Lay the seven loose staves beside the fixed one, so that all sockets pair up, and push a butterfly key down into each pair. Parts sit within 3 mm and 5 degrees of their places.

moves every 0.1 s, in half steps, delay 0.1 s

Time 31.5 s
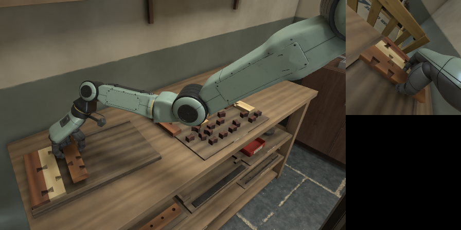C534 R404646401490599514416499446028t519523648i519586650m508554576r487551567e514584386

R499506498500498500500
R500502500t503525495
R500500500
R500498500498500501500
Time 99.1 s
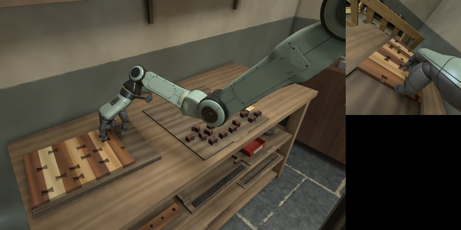C534 R441644426491599490416487447034t520520649i520593650m508552589r487549580e537597399

R581494550495548496500
R586500556495552496500
R586502556495552496500
R585502554494552497500
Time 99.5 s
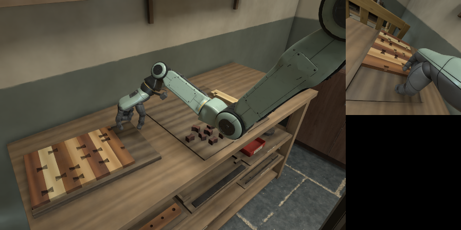C534 R458641437489599491403487479034t520520649i520593650m508552589r487549580e552607394

R586502556494552497500
R586502556496552498500
R588502555495552499500
R588502555495554499500
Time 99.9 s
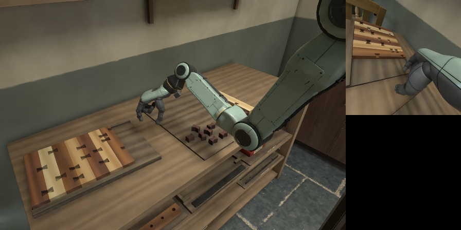C534 R477641449487599491403489520034t520520649i520593650m508552589r487549580e565613388

R586502556495554499500
R586502556495552499500
R587502558496552500500
R586502556496552500500
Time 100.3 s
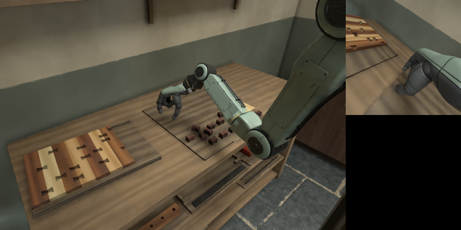C534 R496641462483598492419490558034t520520649i520593650m508552589r487549580e574616382

R586502556496554500500
R586502556496554500500
R586502556497552502500
R588502555497552502500
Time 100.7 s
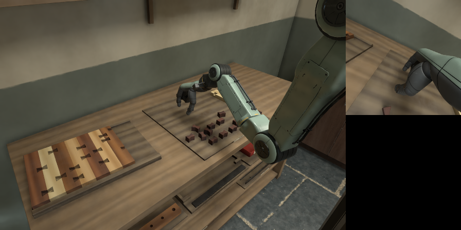C534 R515642474479598496449492586034t520520649i520593650m508552589r487549580e579617378

R588502555497554502500
R586502556498554504500
R585502554498554504500
R585502554499552503500
